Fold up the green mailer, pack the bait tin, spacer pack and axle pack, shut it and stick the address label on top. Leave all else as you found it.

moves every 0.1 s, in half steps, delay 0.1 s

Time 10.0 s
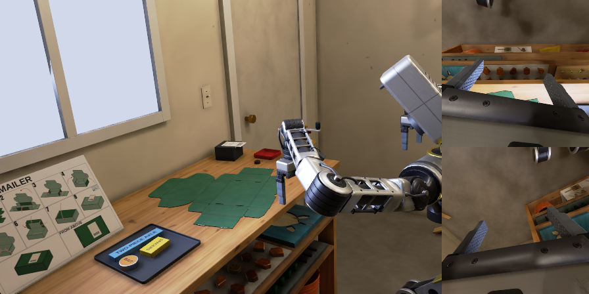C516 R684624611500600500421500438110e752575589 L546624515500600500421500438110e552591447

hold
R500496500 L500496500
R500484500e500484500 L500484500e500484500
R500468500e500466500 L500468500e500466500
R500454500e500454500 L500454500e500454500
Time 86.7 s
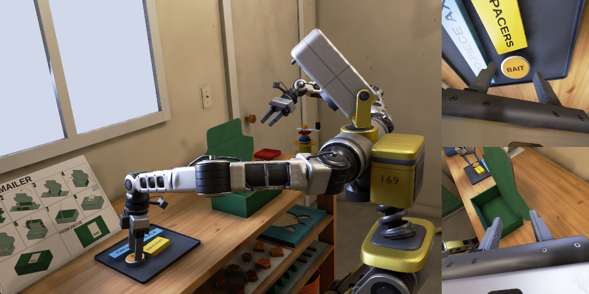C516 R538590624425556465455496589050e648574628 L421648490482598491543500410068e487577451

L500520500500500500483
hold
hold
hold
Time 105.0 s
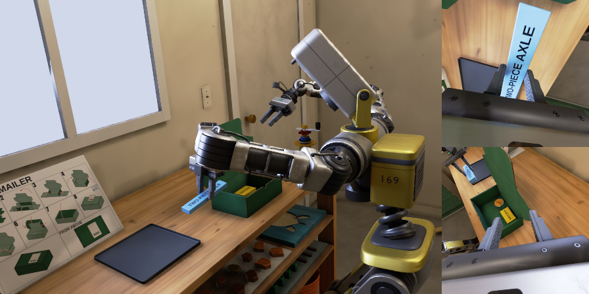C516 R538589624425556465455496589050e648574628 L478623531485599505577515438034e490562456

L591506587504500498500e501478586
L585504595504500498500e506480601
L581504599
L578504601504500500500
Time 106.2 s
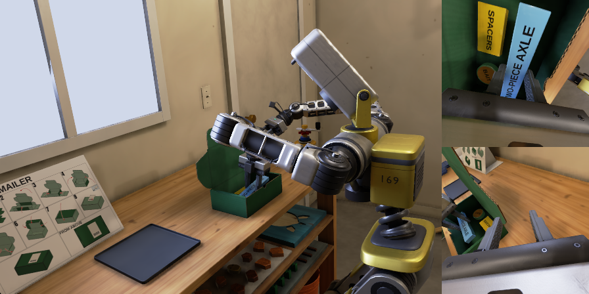C516 R527609637412543478476501597050e645580630 L516643574486598510578517439034e498563505

R473508515500534506500 L500550500
R477506511500528504500 L498524498
R477506509500526504500 L498508500
R485502509500520504500 L498506498500500500512
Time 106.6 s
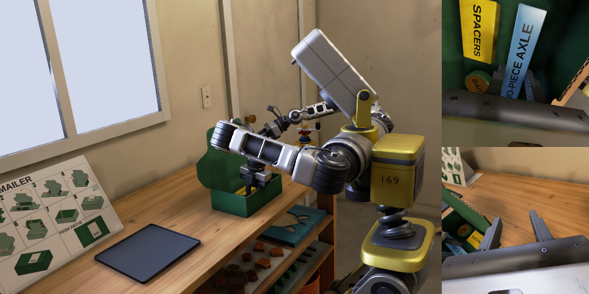C516 R521611639408540499499500600050e642576630 L516651574486598511577518439034e498568507

R496498506
hold
L500506498
hold
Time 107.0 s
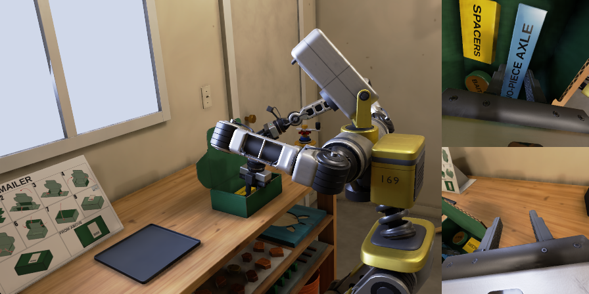C516 R520611640408538505506501600050e638565629 L516651574486598511577518439034e498569507

hold
hold
L500500500
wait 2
L498452496
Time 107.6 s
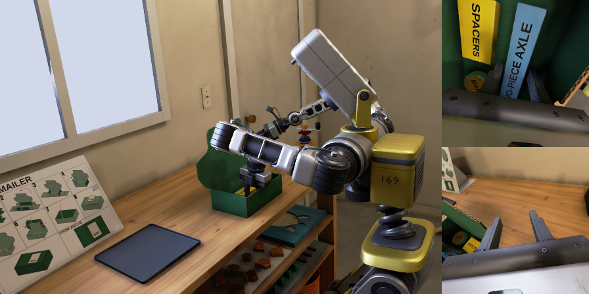C516 R520611640408538505506501600050e638565629 L516652574486598510577518439046e498569508

L494402494
L489380489
L483388485502500498500
L471400480511500487500e484466431
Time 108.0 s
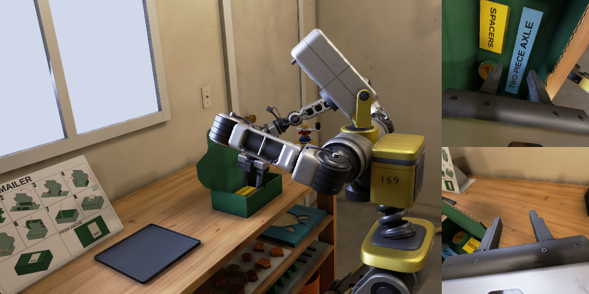C516 R520611640408538505506501600050e638565629 L515639573486598511577518439046e498561502

L457412474519502475497
L442422467530504466500
L432428460534504462497
L426432458536504460500
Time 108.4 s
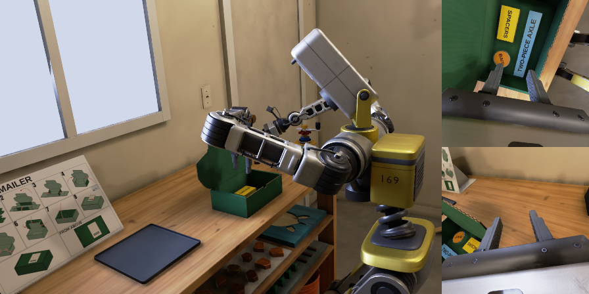C516 R520611640408538505506501600050e638565629 L506616567502597524579514440043e492559483

L424432458536504458500
L424432458536504458500
L424432462536504460500
L429446486532504466500
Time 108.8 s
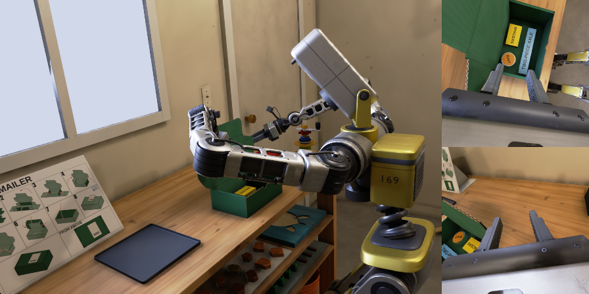C516 R520611640408539505506501600050e638565629 L491601558530582548580505441042e487570462

L433462514526504471497
L445480543519504479497
L459496556515502483500
L485512553509500490500e497512554
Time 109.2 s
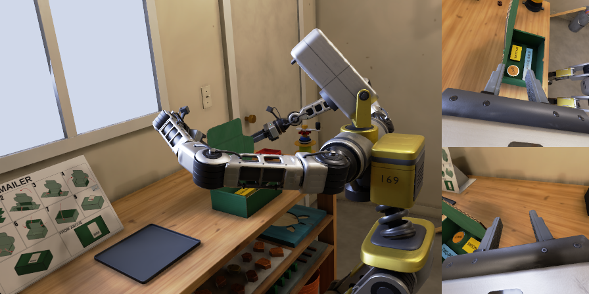C516 R520611640408539505506501600050e638565629 L476592560548562562579500439039e485576465

L509526547e500506530
L526534542
R500500500 L532536542
L532538542
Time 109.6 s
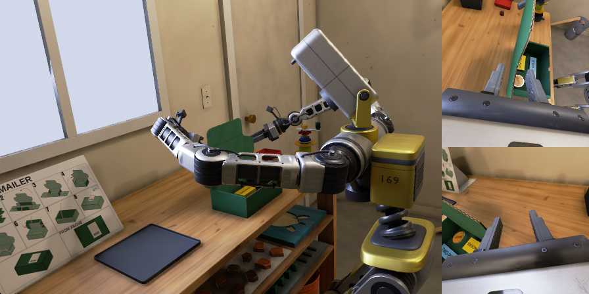C516 R520611640408538505506501600050e638565629 L477597570551558564579499439039e485578474

L532536538500500500461
L519522523
hold
L500500500
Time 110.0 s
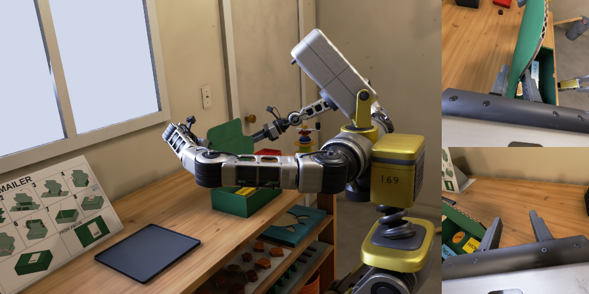C516 R520611640408539505506501600050e638565629 L483603577551558564579499438009e485581478

hold
hold
R500500492498500500505
R501502484498498498500e500494498
R507502476e512516503
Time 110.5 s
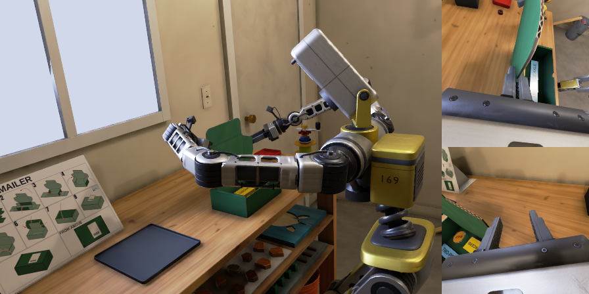C516 R520611640408539505506501600054e638565629 L483603577551558564579498438002e485581478

R513500479e528534506
R517500475e534538504
R515500477e530532502
R514500473500496500507e520528501 L502500504
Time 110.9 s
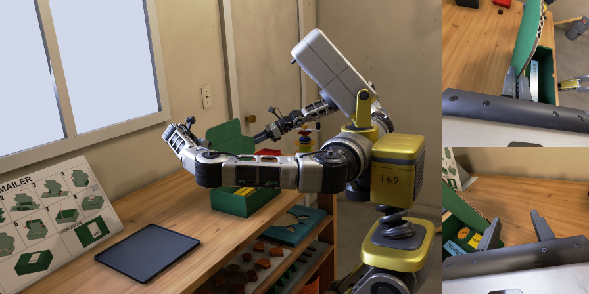C516 R523611635408539504505501600054e642570629 L482603577551558564579499438002e485581477

R510500461500488500500e516514499
R507498448498480500508e508506498
R498498458498478500500
R494498472500478502500
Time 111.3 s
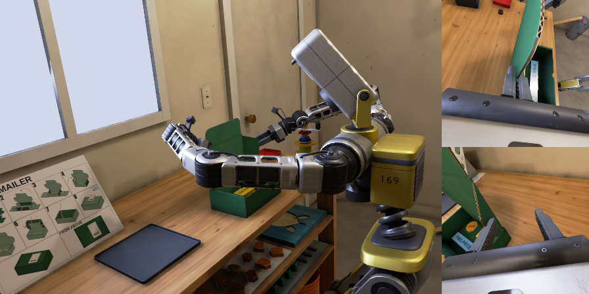C516 R525612628408540497498502600069e646573629 L482603577551558564579499438002e485581478

R493498478500478502500
R489498477500476502505
R482500471498468502500
R474500464498462502497
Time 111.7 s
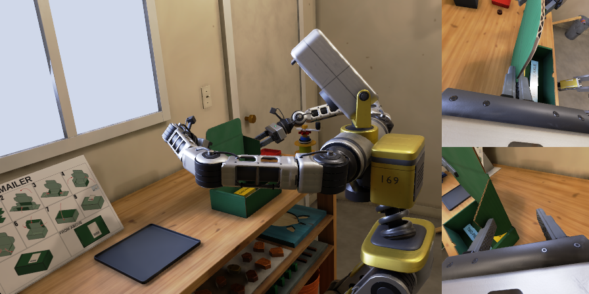C516 R524611623410539482481502598074e645580630 L483603577551558563578499438002e485581478

R470498458498460502500
R468498458500460502493
R466498458500460502500
R462500460500462500489
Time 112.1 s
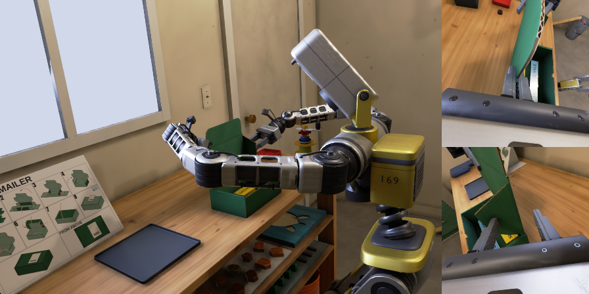C516 R518611615418538457455502589063e634585633 L483603577551558563578499438002e485581478

R460500464500462500500
R460500470500462502480
R463502480498462502500
R471502484498468500500
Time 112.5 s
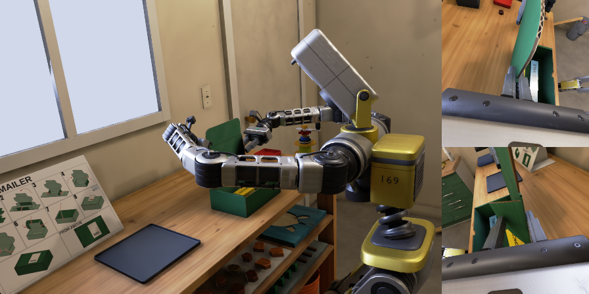C516 R510611608433538436431502573032e618588633 L482603577551558564579499439002e485581477

R484500495500484500500
hold
R500500502
R500500502500500500475
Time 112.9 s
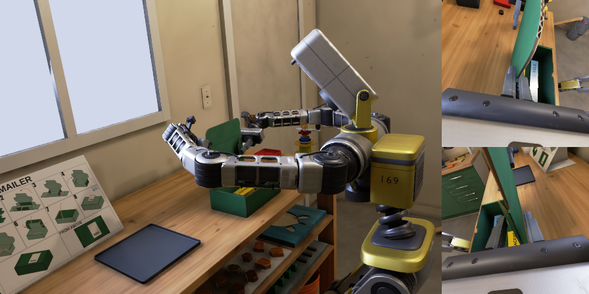C516 R506611606444537426421503561032e607590631 L482603577550558564579499439002e485581478

hold
hold
hold
L498500500500500500528
